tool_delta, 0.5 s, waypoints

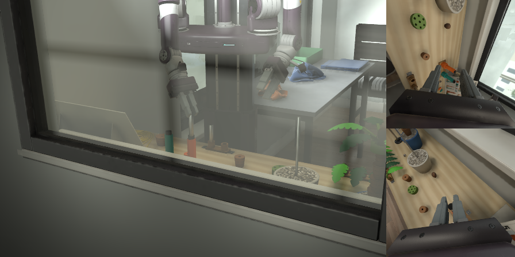R -22 531 1625, 31 75 -58, -88 1 -47, 15. L 235 491 1711, -51 67 -54, -45 -74 -49, 46. Base. Camera 766, -1 34 94, 100 3 0

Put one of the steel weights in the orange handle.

R467500535500500499493 L500500500500500500500
